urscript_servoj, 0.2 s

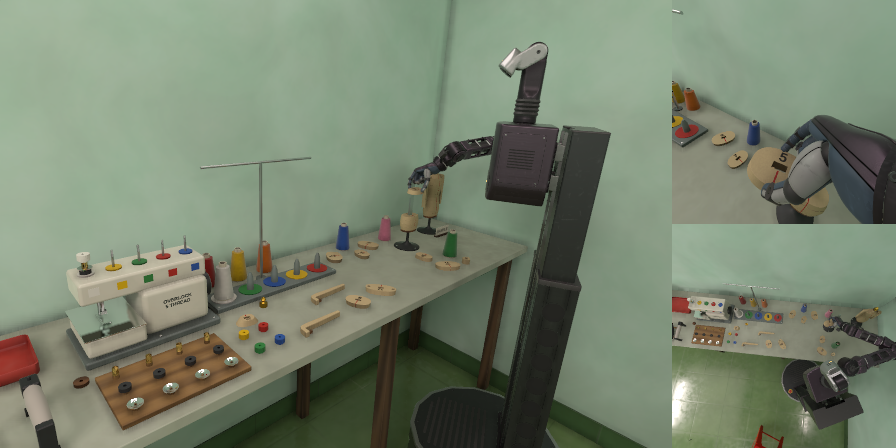R joints 106 98 -122 141 42 -46 91, 385 -254 280, 18 45 -88, 94 -34 2, 30, tips 13 9 104, 13 66 105, 5 38 53, -8 35 47, -18 35 43. Torso joints 760. Base. Camera 91 1348 625, 34 -89 -30, -93 -37 5
servoj([1.8495, 1.7020, -2.1241, 2.4653, 0.7399, -0.7956, 1.5830])
rq_move(162)
set_thumb([0.013, 0.009, 0.104])
set_index([0.013, 0.066, 0.105])
set_middle([0.005, 0.038, 0.053])
set_ring([-0.008, 0.035, 0.047])
set_little([-0.018, 0.035, 0.043])
set_torso([0.760])
set_base([0.000, 0.000, 0.0000])

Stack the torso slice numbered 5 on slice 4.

servoj([1.8279, 1.7838, -1.8442, 2.3687, 1.1015, -0.8744, 1.3122])
rq_move(210)
set_thumb([0.014, 0.026, 0.102])
set_index([0.014, 0.050, 0.102])
set_ring([-0.009, 0.035, 0.047])
set_torso([0.758])
set_base([0.000, 0.000, -0.0001])
